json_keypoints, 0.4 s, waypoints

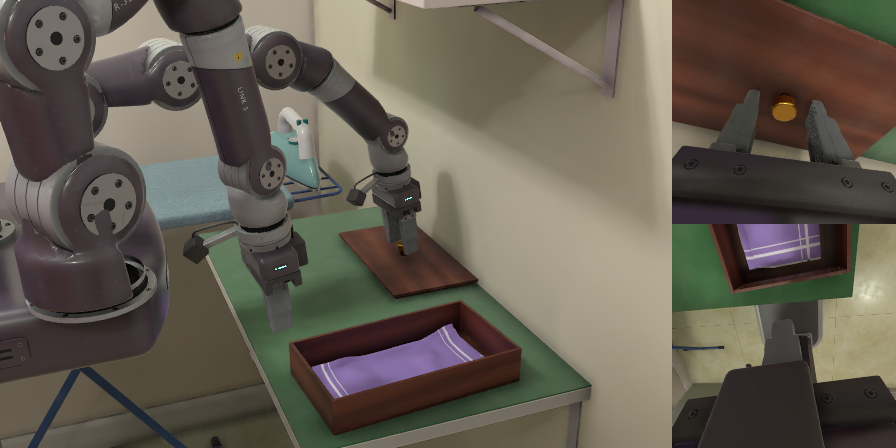R 290 -60 140, 12 7 -99, 7 -100 -7, 0. L 629 311 42, 17 3 -99, -13 99 1, 49. Base. Camera 60 -976 672, 30 87 -39, 94 -33 -3
{"right": {"points": [276.0, -68.4, 259.1, 289.7, -49.7, 140.9, 291.1, -69.6, 139.6]}, "left": {"points": [608.9, 306.5, 160.2, 624.4, 344.9, 42.4, 633.3, 276.3, 41.5]}, "base": [0.0, 0.0, 0.000]}

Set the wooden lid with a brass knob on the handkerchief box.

{"right": {"points": [274.9, -68.1, 259.4, 289.1, -49.1, 141.3, 290.4, -69.3, 139.9]}, "left": {"points": [610.4, 305.9, 150.1, 626.4, 344.2, 32.4, 635.1, 275.7, 31.5]}, "base": [0.0, -0.4, 0.000]}
